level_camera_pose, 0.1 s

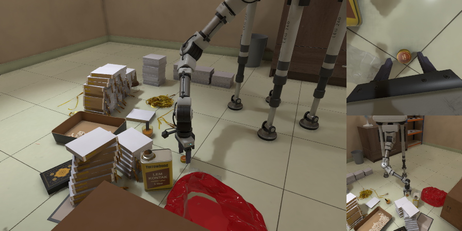R 36 691 794, 1 100 0, -37 0 93, 68. Camera 720, -1 51 86, 100 2 0
R509673448501600500463500593068

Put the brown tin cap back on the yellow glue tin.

R509676448501600500463500593061
